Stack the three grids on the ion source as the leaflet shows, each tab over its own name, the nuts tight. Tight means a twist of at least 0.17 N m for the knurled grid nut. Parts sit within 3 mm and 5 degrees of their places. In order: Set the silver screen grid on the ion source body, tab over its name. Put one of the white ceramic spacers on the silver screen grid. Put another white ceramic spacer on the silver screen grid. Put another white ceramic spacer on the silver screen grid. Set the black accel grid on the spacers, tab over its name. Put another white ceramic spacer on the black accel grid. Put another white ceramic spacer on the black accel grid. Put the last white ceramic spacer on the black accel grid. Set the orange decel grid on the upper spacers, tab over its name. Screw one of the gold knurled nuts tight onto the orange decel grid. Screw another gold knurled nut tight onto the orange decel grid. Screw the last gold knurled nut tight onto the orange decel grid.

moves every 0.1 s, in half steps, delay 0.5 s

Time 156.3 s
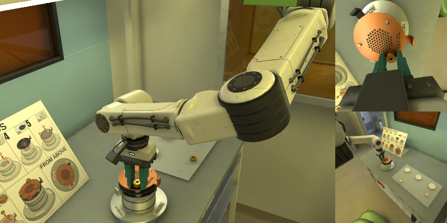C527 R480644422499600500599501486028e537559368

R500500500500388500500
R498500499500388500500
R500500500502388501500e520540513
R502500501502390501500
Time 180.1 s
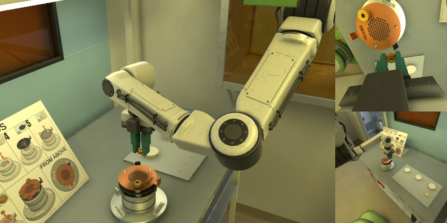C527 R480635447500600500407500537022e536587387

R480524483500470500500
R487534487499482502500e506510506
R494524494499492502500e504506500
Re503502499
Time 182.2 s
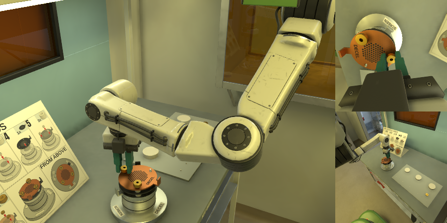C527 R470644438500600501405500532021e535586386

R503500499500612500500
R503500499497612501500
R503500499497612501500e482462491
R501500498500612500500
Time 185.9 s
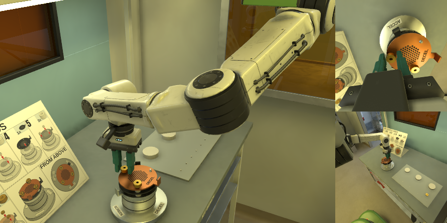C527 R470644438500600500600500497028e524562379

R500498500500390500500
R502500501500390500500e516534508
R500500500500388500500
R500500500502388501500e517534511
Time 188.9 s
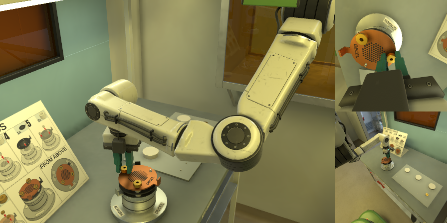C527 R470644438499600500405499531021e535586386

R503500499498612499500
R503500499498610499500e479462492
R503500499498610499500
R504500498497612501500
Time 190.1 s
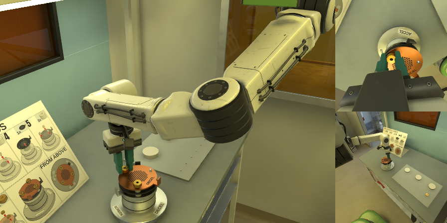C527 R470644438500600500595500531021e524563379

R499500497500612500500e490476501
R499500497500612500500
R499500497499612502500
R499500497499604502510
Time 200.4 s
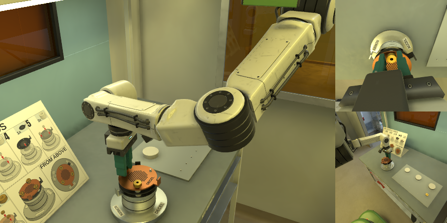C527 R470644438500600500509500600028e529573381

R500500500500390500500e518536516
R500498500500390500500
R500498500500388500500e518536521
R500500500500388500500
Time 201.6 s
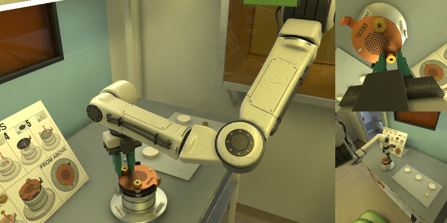C527 R470644438500600501415500447028e539594392

R500500500500544500500
R500500500500588500500e483468475
R500500500500604500500
R500500500500604500500e480460476
R500500500500606500500
R500502500498606499500
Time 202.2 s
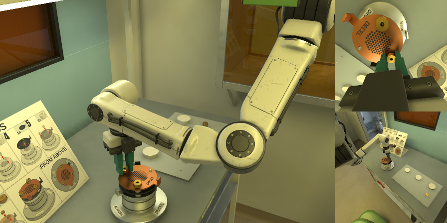C527 R470644438500600501414500449021e539593391

R500502500497604501500e480462483
R501502498500604500500
R501502498500606500500
R501500498500606500500e481464488
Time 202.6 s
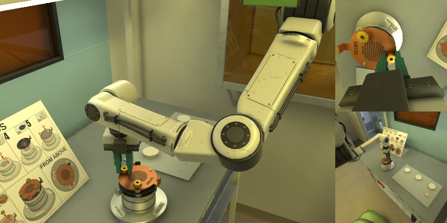C527 R470644438500600501403500522021e535585386

R503500499497606501500
R503502499497604501500
R501502498498604499500e483468494
R501502498498606499500
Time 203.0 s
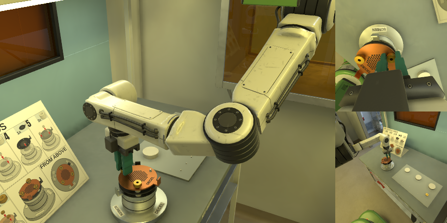C527 R470644438501600501447500585021e531577383

R501502498498606499500
R501502498500606500500e486470496
R501502498499604502500
R501502498497604501500
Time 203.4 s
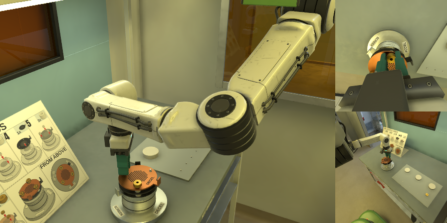C527 R470644438500600500522500597021e527570381

R501502498497606501500
R501502498500606500500e487472499
R501502498500606500500
R499502497499606502500
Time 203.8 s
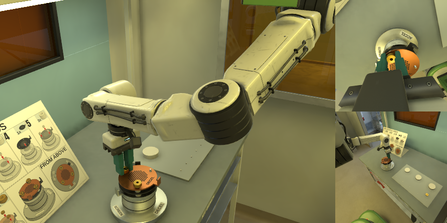C527 R470644438500600500585500552021e524564380

R499502497499604502500
R499502497499604502500e490478501
R499502497499606502500
R499502497499606502500
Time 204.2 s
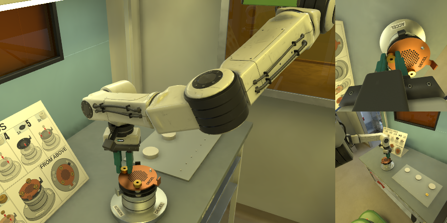C527 R470644438500600500597500477021e522558380

R499502497497604501500e492482502
R498502499497598501507
R500502500500562500500
R498500499500524500500
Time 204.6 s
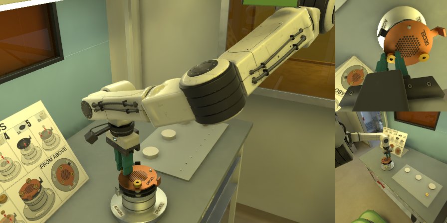C527 R470644438500600501553501415021e520554380

hold
R500500500
R502500501
hold
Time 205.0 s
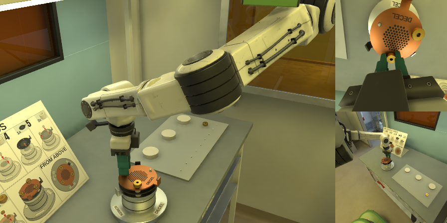C527 R470644438500600500483500402021e519551380

hold
hold
R500500500500454500500e500502500
R500500500500408500500
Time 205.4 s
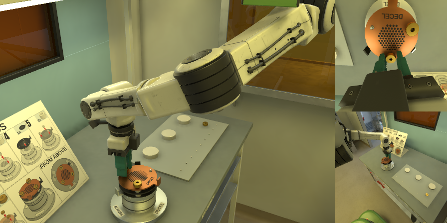C527 R470644438500600500478500402028e518551380

R500498500500390500500
R500498500500388500500e508516498
R502500501500388500500
R502500501500388500500
R500500500500388500500e509522501
R500500500500388500500
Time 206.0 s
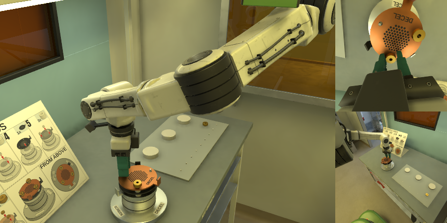C527 R470645438500600500521500402028e520554380

R500500500500390500500
R502500501500390500500e509522501
R500498500498388499500
R500498500498388499500
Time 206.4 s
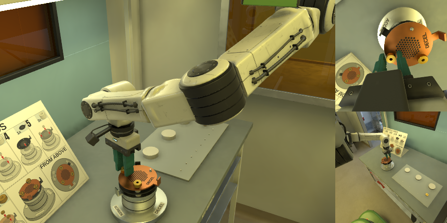C527 R470644438500600500587500451028e522558379

R500500500500388500500
R502500501500388500500e515528502
R502500501500390500500
R500500500500390500500
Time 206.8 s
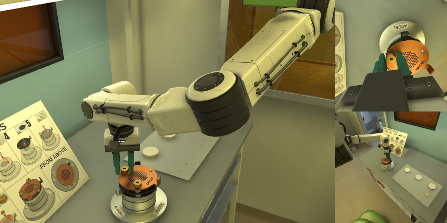C527 R470645438500600500595500531028e524563380

R500500500500388500500e516532508
R500498500500388500500
R500500500500388500500e517532511
R500500500500388500500
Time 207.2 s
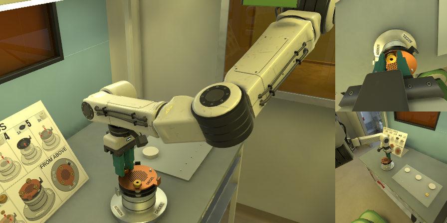C527 R470644438500600500541500591028e527570381

R500500500500390500500
R502500501500390500500e518536516
R502500501500388500500
R500498500500388500500e516536520
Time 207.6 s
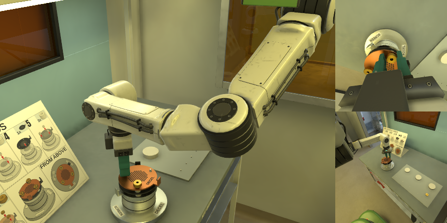C527 R470644438501600500460500592028e531577383

R500500500500388500500
R500500500500396500488e517534522
R500500500500428500500
R500498500499462502500
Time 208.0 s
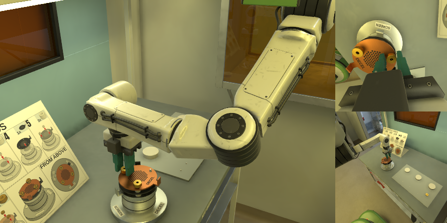C527 R470644438500600501405500532028e535586386

hold
R500500500500496500500
hold
R500500500500500500495
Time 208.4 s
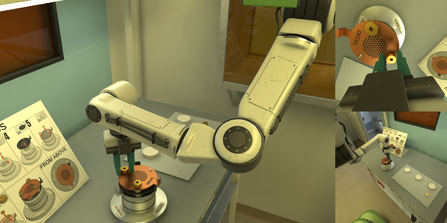C527 R470645438500600501410501456028e538592391

hold
hold
R500500500500546500500
R500500500500590500500e482466477
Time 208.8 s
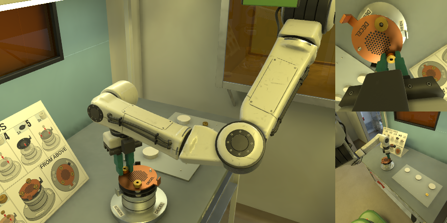C527 R470644438499600501416500446021e539593391

R500500500500606500500
R500500500500608500500
R500500500498610499500e478460479
R500500500499610502500
R502500501499608502500e480460483
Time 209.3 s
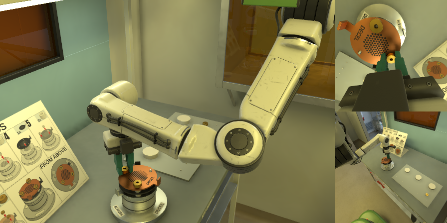C527 R470644438500600501403500476021e537590389

R502500501500608500500
R503500499498608499500
R503500499498608499500e480464490
R503500499500610500500
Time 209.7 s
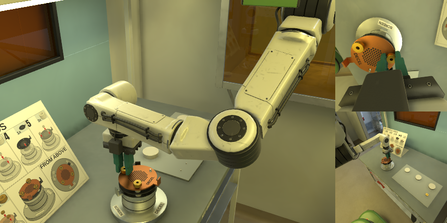C527 R470644438500600501416500554021e533582384

R503500499500610500500
R503500499497608501500e483464494
R503498499497608501500
R501498498498608499500
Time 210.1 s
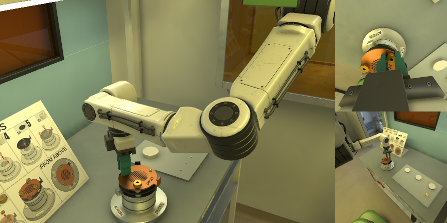C527 R470644438500600501481500598021e529574382

R501498498500608500500e485470498
R501498498500608500500
R501498498499610502500
R501498498499610502500e487472499
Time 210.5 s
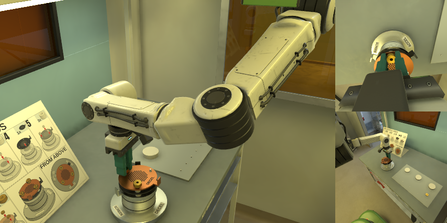C527 R470645438500600500559500581021e526567380

R501498498497608501500
R501498498497608501500
R501498498500610500500
R501498498500610500500e490478501
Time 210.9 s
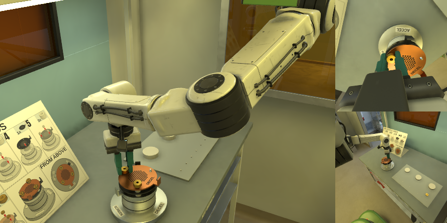C527 R470645438500600500599500513021e523562380

R501498498500602500500
R500498500500566500500
hold
R500498500500504500493
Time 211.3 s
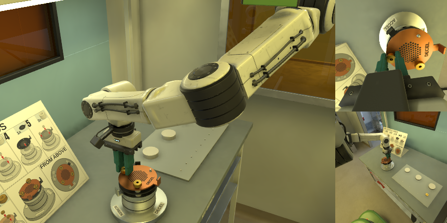C527 R470645438500600500578500438021e521557380

hold
hold
hold
hold
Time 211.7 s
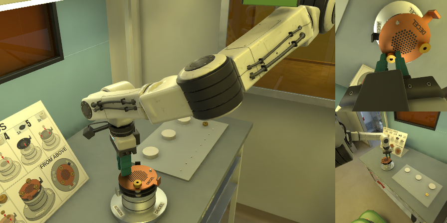C527 R470645438500600500540500408022e520554380

hold
R501498498500500500510
R501498498500500500506
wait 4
R501488503
R502468501
R508454510500494500507e494468494
R518448528500484500500
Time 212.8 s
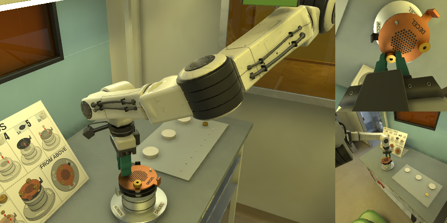C527 R470644437500600500540500408028e520554380

R530462547500474500500
R537488558500468500500
R541508563498464499500
R541512563498464499500
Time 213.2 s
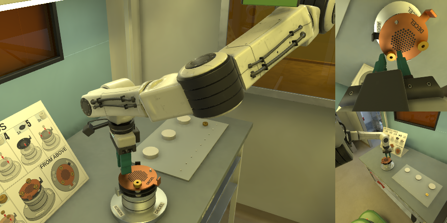C527 R470640438499600500540501408028e520550379

R541510563500464500500
R541512563500462500500e481524533
R541512563500462500500e479522537
R542512564500464500500
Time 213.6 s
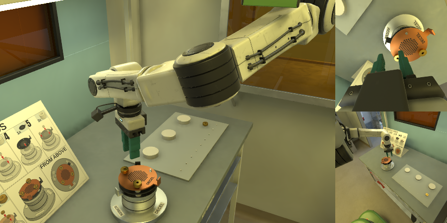C527 R476634448499600500558500418035e516550382

R542512564500464500500
R541510563500462500500
R541510563500462500500
R539510565500464500500
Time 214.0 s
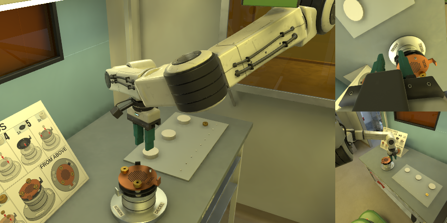C527 R485637462499600499578500438035e512556389

R541512563500464500500
R541512563500462500500
R542512564502462501500
R541512563500464500500e495534556
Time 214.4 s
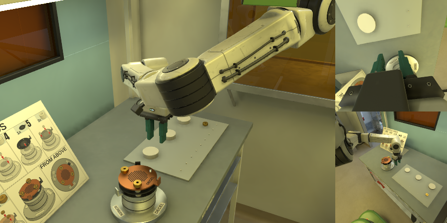C527 R494640476500600499592500462035e509563399

R541510563500464500500e496532559
R541510563500464500500e500536559
R541512563500464500500e507538561
R539512565502462501500e508536562
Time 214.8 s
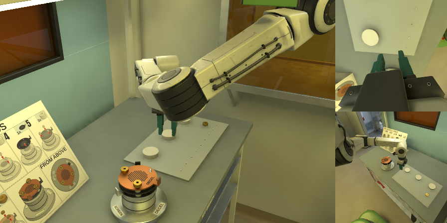C527 R502642490500600499599500488035e507572410

R542512564500462500500e510534563
R542512564500464500500
R541510563500464500500
R541510563502464501500
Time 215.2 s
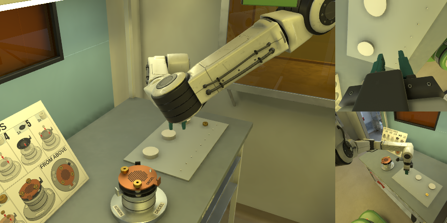C527 R511645504500600499599500516035e507580424

R541512563502464501500
R541512563500464500500
R541512563500464500500e523518564
R541510563502462501500e524514563
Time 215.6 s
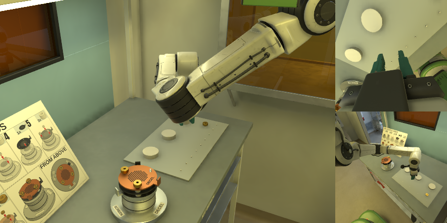C527 R520648518500600499591500542035e510587438

R541512563502462501500e527514562
R541514563502464501500e529514563
R538522559502468501500
R532540551501472498500
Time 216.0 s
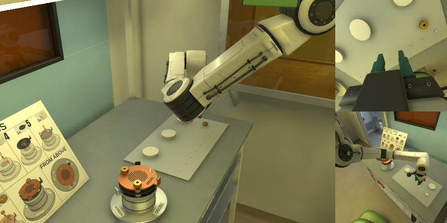C527 R528650532501600499576500566035e515593453

R521554534501480498500
R509556515502490501500
R502542504
R500520500
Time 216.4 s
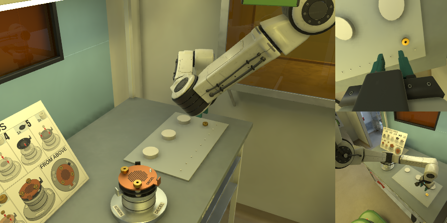C527 R537653546500600499555501584035e521595466

hold
hold
hold
R499508502
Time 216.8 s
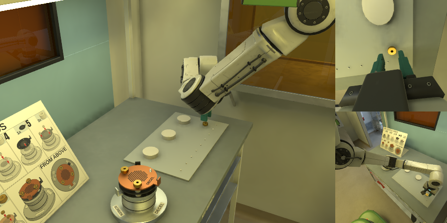C527 R541664552500600499544501590035e527599471

R499516502
R499518502
R499516502
R502510501
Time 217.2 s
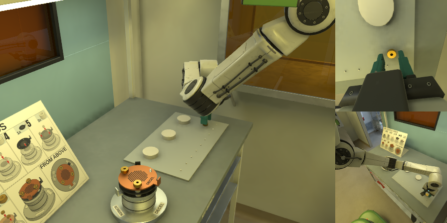C527 R541666552500600500544500590035e527599470

hold
hold
R500500500500500500481
hold
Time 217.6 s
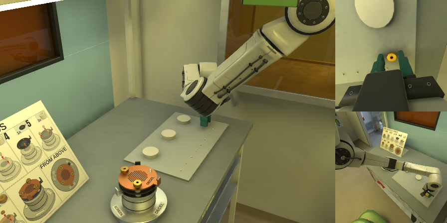C527 R540669552500600500544500590035e528600471

hold
R500498500
hold
hold
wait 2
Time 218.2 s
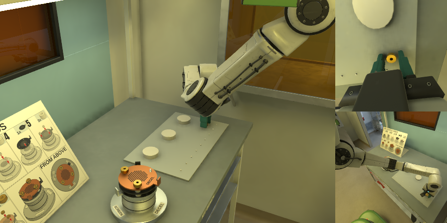C527 R541670552500600500544500590034e528600471

R500478500e488492500
R499454497e482486495
R492432486500494500500e477486483
R487424468500484500500e477492469
R476442447500474500500
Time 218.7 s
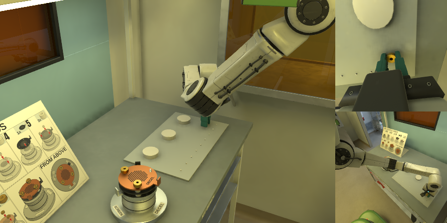C527 R541670552500600500544500590021e528600471

R469468433498468499500
R464482425498464499500
R464486423498462499500e506518423
R465486424498462499500e507514424
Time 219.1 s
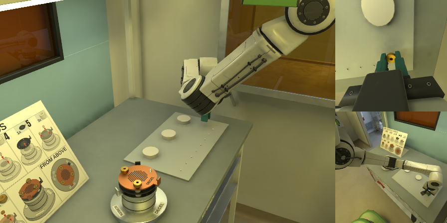C527 R540659550500600500541500591021e524598467

R465486424499462502500
R464486423499462502500e510508428
R465484424498462499500e492490426
R462484424498464499500e479472425
